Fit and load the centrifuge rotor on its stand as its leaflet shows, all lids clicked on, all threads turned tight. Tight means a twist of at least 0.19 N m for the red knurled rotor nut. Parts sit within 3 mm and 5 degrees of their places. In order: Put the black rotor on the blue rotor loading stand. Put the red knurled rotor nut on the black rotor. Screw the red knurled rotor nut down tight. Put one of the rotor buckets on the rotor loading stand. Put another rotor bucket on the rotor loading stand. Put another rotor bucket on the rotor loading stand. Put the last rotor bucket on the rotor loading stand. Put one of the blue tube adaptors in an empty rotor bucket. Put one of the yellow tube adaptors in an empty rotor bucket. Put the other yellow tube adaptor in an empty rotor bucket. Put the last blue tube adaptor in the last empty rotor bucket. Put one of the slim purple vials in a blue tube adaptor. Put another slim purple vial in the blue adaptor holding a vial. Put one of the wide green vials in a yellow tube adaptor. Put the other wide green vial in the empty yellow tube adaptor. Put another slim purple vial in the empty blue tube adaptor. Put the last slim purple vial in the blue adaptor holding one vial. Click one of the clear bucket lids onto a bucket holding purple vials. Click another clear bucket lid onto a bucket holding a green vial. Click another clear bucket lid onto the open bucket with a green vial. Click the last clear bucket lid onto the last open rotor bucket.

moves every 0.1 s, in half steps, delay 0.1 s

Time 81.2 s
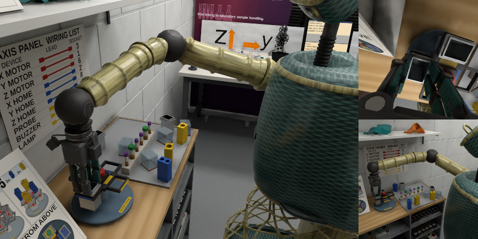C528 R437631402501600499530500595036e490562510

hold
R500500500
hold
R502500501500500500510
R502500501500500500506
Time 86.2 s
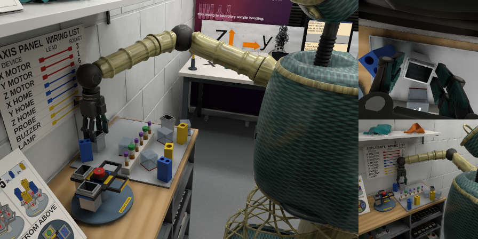C528 R421641484500600499540500592063e502567572

hold
R501500498
hold
R501500498500500500491
hold
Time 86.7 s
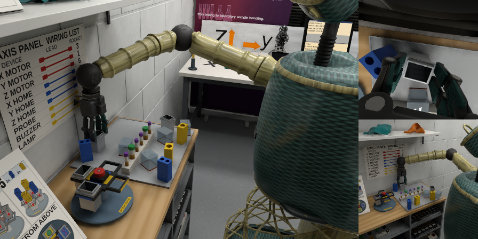C528 R421641484500600499540500592055e502567572

hold
R500484500
R500464500
R501442498e507476498
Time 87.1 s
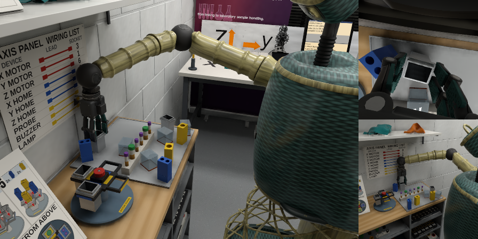C528 R421639485500600499540500592055e502565572

R503430499e509472499
R505426493e508468495
R509428482500498500500e505466487
R520442456e498468476
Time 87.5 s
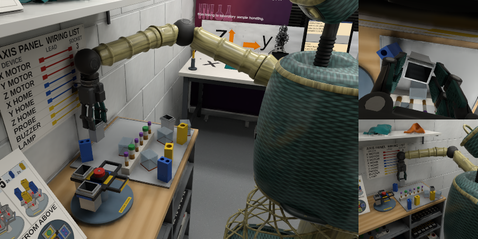C528 R422624483500600499540501592055e504558571

R530456430500498500500e493470466
R539468412500496500500e489474455
R547478402500496500500e485480448
R547484400500496500500e486482446
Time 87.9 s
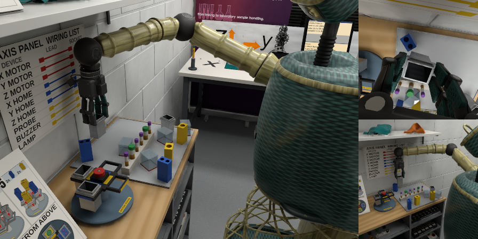C528 R429616468500600499538500593055e502553562

R547484400500496500500e485482441
R548482398500496500500e486482439
R548484398500496500500e487484436
R547484400498494499500e488484434
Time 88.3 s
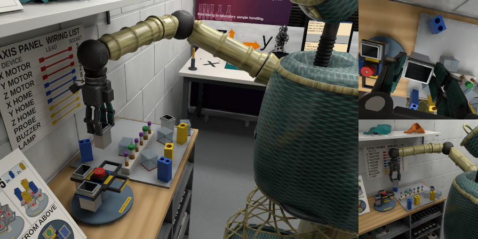C528 R439612446500600500535500594055e499549548

R547482400e489484430
R547480400500496500500e491484426
R547486402500496500500e493488427
R541502411500496500500e493496433
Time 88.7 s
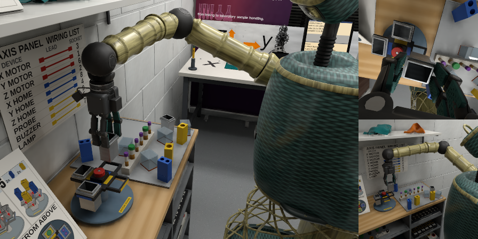C528 R449609424500600500532500595055e497545532

R533518427e492504442
R520530456498498499500e492512469
R508534484e493516491
R501522498
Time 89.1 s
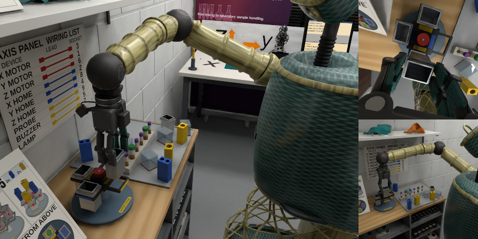C528 R455612411501600500530499595055e495546524

R500508500
hold
hold
hold
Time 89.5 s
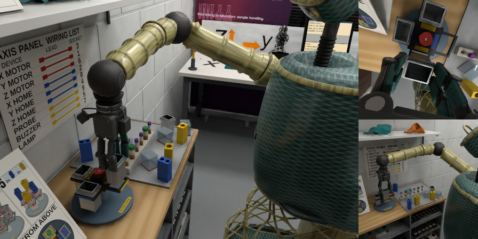C528 R456615411501600500530500595055e495548524

hold
R502498501
R501498503
hold
hold
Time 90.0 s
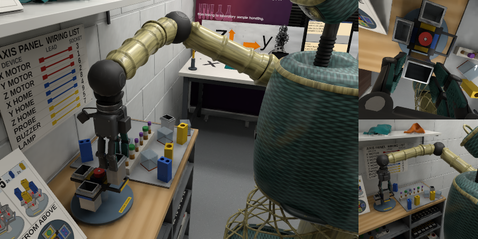C528 R456615411501600499530500595055e495548525

hold
R500506500
R500512500
R500514500
R500514500
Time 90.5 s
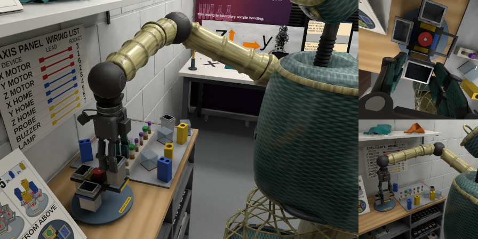C528 R455617411501600500530500595055e495548525

R500520500
R500526500e493518502
R500532500
R500534500
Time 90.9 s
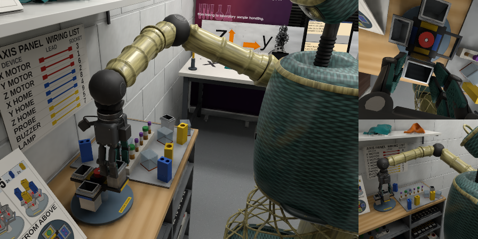C528 R455622411501600499530500595055e494550525

R500540500
R500544500e492522499
R500536500e492522499
R500522500e496514500
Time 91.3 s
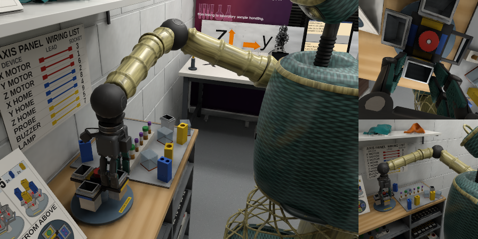C528 R455632411501600500530500595055e492555524

hold
hold
R500502500
hold
R500498500
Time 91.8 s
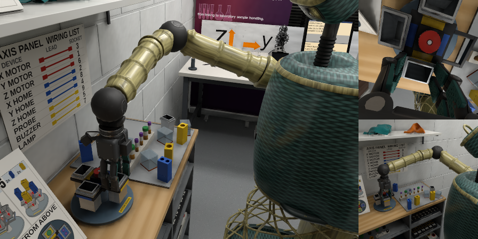C528 R455633411500600499530501595055e492556524

hold
hold
hold
R500500500500500500510
R500500500500500500506
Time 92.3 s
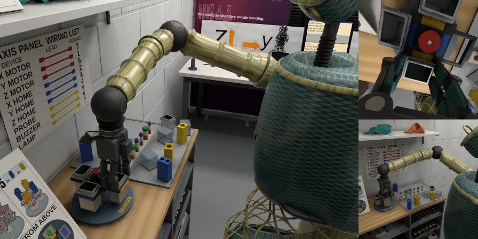C528 R455633411501600499530500595056e492556524

hold
hold
hold
hold
R501484498
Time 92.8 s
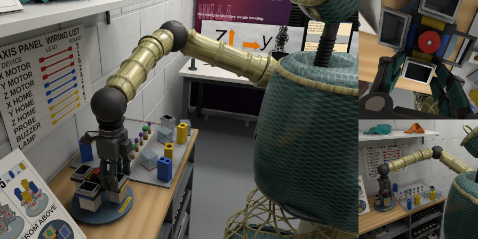C528 R455633411501600499530500595062e492556524

R502466501
R507452515500502500500e510478519
R512450536500504500486e513476539
R519470569500506500500e517478570
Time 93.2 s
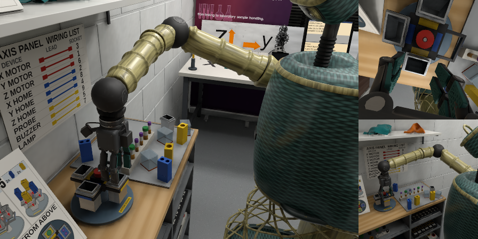C528 R457624415501600499531500595057e494551528

R526494593500510500500e519484592
R530508605500512500500e524490603
R531510607501510498500e530492603
R533510608501510498500e533496602
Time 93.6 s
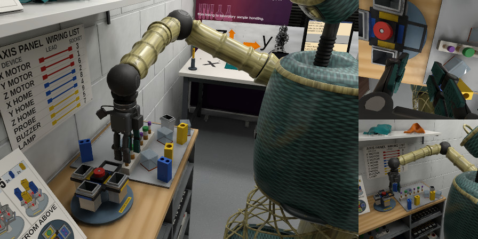C528 R463624436500600499538501592048e499548550

R533510608501512498500e537498601
R531512607501512498500e541498598
R531512607501510498500e546502596
R531512607503510499500e550504595
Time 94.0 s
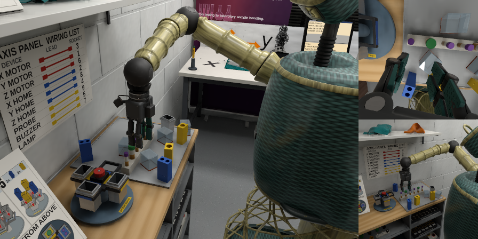C528 R469626456500600499545501589048e506548566

R533512608503512499500e555506595
R531510607501512498500e560504592
R531510607501512498500e564508592
R531510607501512498500e568514589
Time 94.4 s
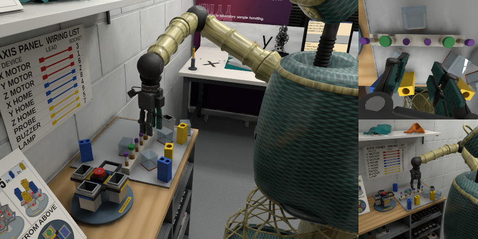C528 R477629483500600499553501585048e522549593

R532512605503510499500e571516586
R532512605503510499500e576516583
R532510605501512498500e581518581
R532510605501512498500e583522575
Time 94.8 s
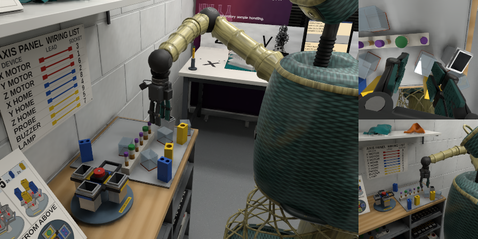C528 R483631506500600499560501580048e539553611

R530512598503510499500e581522568
R522508574502506501500e563518549
R512504547502504501500e540512530
R505502521
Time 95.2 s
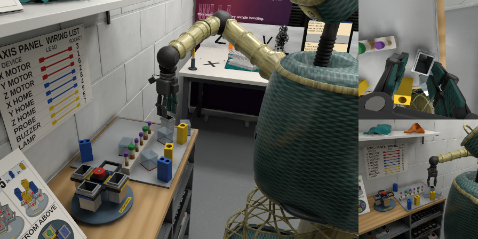C528 R488633522500600499564501576048e553558623

R500500506501502498500
R500498500
hold
R501502498
